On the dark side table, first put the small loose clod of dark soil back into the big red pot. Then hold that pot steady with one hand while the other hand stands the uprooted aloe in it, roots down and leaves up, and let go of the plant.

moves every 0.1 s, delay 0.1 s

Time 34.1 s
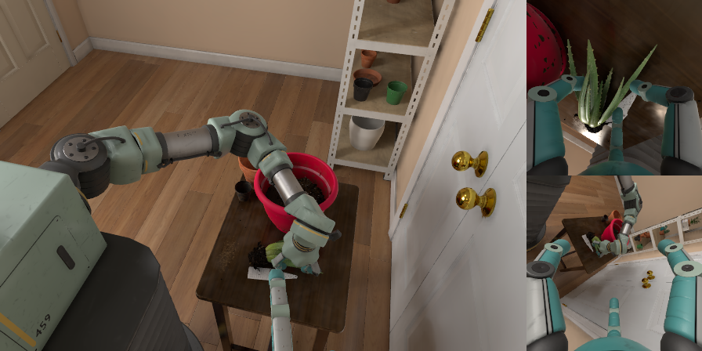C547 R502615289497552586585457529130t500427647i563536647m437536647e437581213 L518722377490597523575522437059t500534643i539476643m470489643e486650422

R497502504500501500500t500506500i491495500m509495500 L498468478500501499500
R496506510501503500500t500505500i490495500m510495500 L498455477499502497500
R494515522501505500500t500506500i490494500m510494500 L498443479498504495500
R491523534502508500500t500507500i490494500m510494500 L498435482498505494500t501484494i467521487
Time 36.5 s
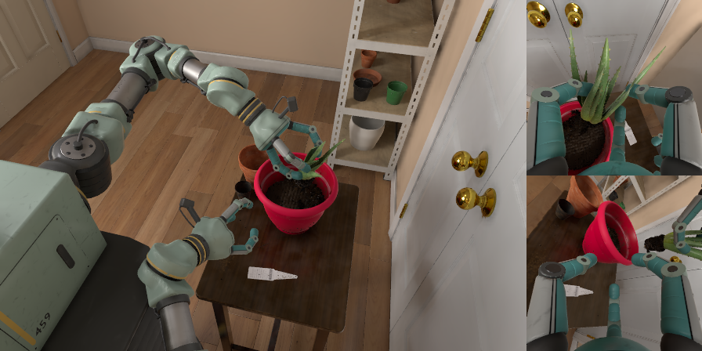C547 R486677379556539573581458460058t500463647i532518647m468519647e469661265 L522647392572550452481448417045t500527638i529480638m471495643e428624464

R509519531 L507504540496506490500i480517488m520498494
R509511521 L505502528498504493500
R506505510 L502500515499502496500
hold
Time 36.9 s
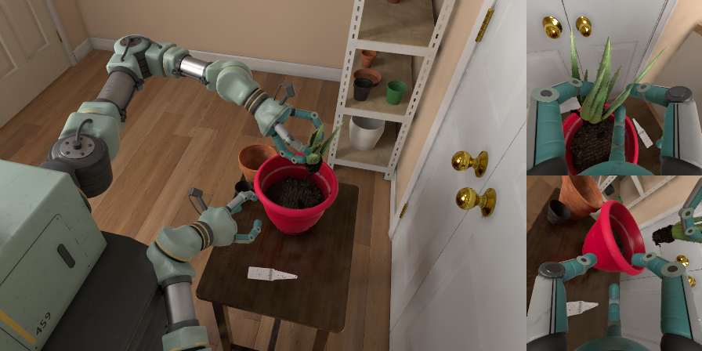C547 R489683389560538570579459455058t500463647i532518647m468519647e463673279 L525648406573540445470446421045t500527639i530481638m472495643e417624465

hold
hold
hold
Li479517489m520497494
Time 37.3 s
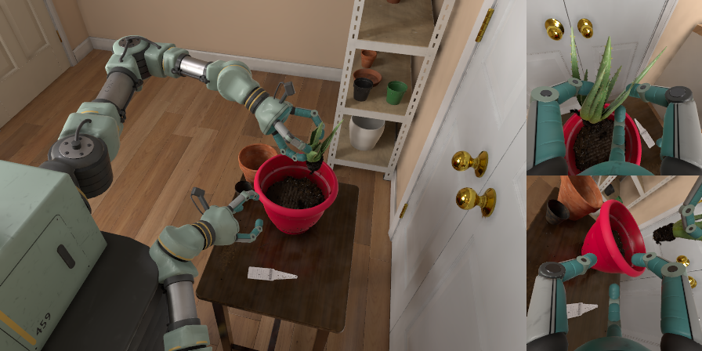C547 R490684390560538570579459455058t500463647i532518647m468519647e463673280 L525648407573540445469447421045t500527639i530481638m472495643e416625465

hold
R498497499
hold
hold
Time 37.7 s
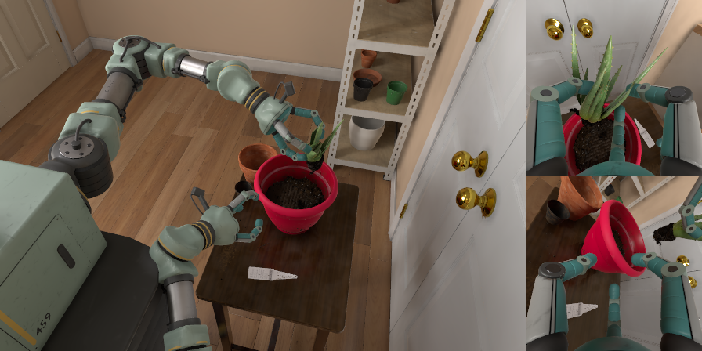C547 R490684390560538570579459455058t500463647i532518647m468519647e463673280 L525648407573540445469446421045t500527639i531482638m472495643e416625465

L498499498
R499498499
hold
L499498499m520497493
